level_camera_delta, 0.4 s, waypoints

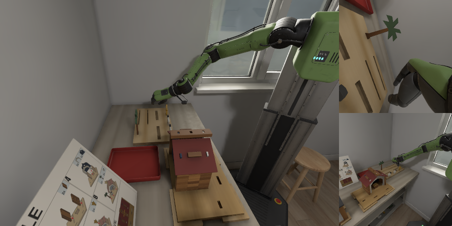R -66 417 844, -34 75 57, -93 -15 -35, 13, tips 15 27 124, 15 66 126, 6 43 74, -10 40 66. Base. Camera 536, 2 50 87, 100 -4 0

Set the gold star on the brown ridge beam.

R564501530525527490499t500501500i500500500m500500500r500500500 B500500500
